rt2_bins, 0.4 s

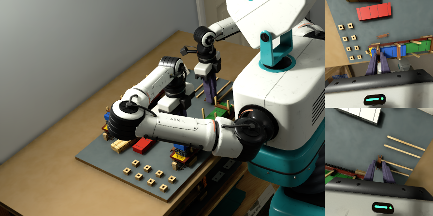R 434 -192 45, 0 0 -100, 11 -99 0, 25. L 356 112 121, 0 0 -100, -6 -100 0, 12. Base. Camera -486 1152 1203, 53 -61 -58, -81 -56 -15

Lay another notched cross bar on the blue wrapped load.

0 128 128 122 128 128 128 205 128 128 122 128 128 128 255 128 128 128
